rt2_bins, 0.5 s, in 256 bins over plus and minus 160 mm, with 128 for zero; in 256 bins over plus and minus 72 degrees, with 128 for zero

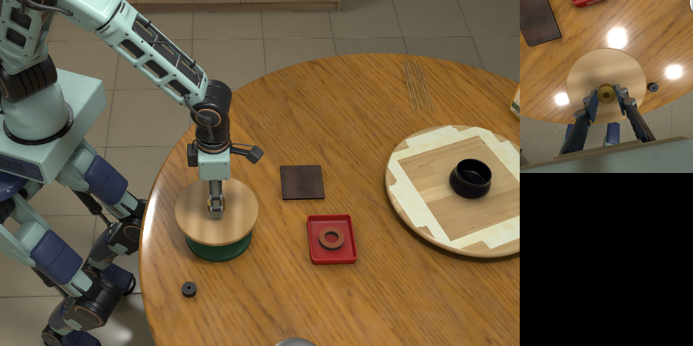R 457 -33 125, 0 0 -100, 38 -93 1, 37. Base. Camera 786 -791 1224, -19 61 -77, 95 32 2

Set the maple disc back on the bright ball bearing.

0 128 128 111 128 128 128 204 128 128 128
